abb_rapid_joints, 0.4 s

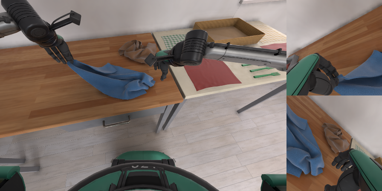R joints 92 51 -90 126 47 -69 66, 479 -74 928, 8 2 -100, 96 29 8, 50, tips 15 15 125, 21 79 125, 4 79 125, -13 80 122, -28 82 110. L joints 103 71 -93 118 55 -85 82, 517 316 965, 1 1 -100, -83 -56 -1, 0, tips 14 -43 122, 19 -59 125, 4 -58 125, -13 -52 122, -28 -54 109. Torso joints 228. Base. Head 0 49. Camera 138 0 1265, 55 0 -84, 0 -100 0
T_ROB_R: MoveAbsJ [92.4,51.2,-89.6,126.3,47.3,-69.1,65.9], vmax, fine, tool0;
T_ROB_R: g_MoveTo 49.8;
T_ROB_R: Set_thumb [14.9,14.5,124.6];
T_ROB_R: Set_index [21.2,79.4,125.4];
T_ROB_R: Set_middle [4.1,79.3,125.2];
T_ROB_R: Set_ring [-12.8,79.9,122.0];
T_ROB_R: Set_little [-27.7,81.6,109.6];
T_ROB_L: MoveAbsJ [103.0,71.0,-92.8,117.9,54.8,-84.9,82.3], vmax, fine, tool0;
T_ROB_L: g_MoveTo 0.1;
T_ROB_L: Set_thumb [14.3,-43.0,122.1];
T_ROB_L: Set_index [19.3,-58.6,125.3];
T_ROB_L: Set_middle [3.6,-57.6,124.9];
T_ROB_L: Set_ring [-12.8,-51.9,121.7];
T_ROB_L: Set_little [-28.1,-54.2,109.4];
Set_torso [228.0];
Set_base [0.0,0.0,0.0];
Set_head [0.0,48.7];

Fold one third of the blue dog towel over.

T_ROB_R: g_MoveTo 49.9;
T_ROB_R: Set_thumb [14.9,14.3,124.6];
T_ROB_R: Set_index [21.2,79.5,125.4];
T_ROB_R: Set_ring [-12.8,80.0,122.0];
T_ROB_R: Set_little [-27.6,81.1,109.5];
T_ROB_L: MoveAbsJ [103.0,71.8,-92.6,118.3,54.9,-85.2,82.3], vmax, fine, tool0;
T_ROB_L: g_MoveTo 0.0;
T_ROB_L: Set_thumb [18.8,-67.9,108.7];
T_ROB_L: Set_index [19.6,-39.5,117.2];
T_ROB_L: Set_middle [4.3,-48.6,120.8];
T_ROB_L: Set_ring [-12.8,-51.8,121.7];
T_ROB_L: Set_little [-28.0,-54.2,109.4];
Set_base [0.0,-0.1,0.0];
Set_head [-0.2,48.6];
